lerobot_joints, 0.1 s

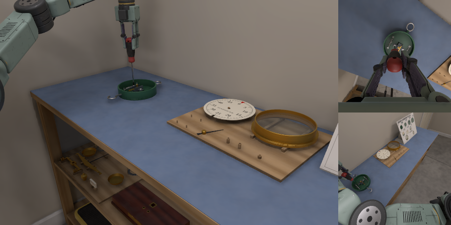R joints -50 112 89 51 73 104 -35, 816 245 208, 0 0 -100, 52 -85 0, 31. Torso joints 619. Base. Camera 201 -767 444, 56 71 -42, 77 -63 -3
{"j1.pos": -49.9, "j2.pos": 112.2, "j3.pos": 89.0, "j4.pos": 50.7, "j5.pos": 72.9, "j6.pos": 104.4, "j7.pos": -34.6, "grip.pos": 26, "t1.pos": 618.5, "forward.pos": 0.0, "left.pos": 0.0, "turn_left.pos": 0.0}

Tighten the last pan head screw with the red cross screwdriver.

{"j1.pos": -50.2, "j2.pos": 113.2, "j3.pos": 90.8, "j4.pos": 51.3, "j5.pos": 71.0, "j6.pos": 103.5, "j7.pos": -63.8, "grip.pos": 18, "t1.pos": 618.6, "forward.pos": 0.0, "left.pos": -0.1, "turn_left.pos": 0.0}
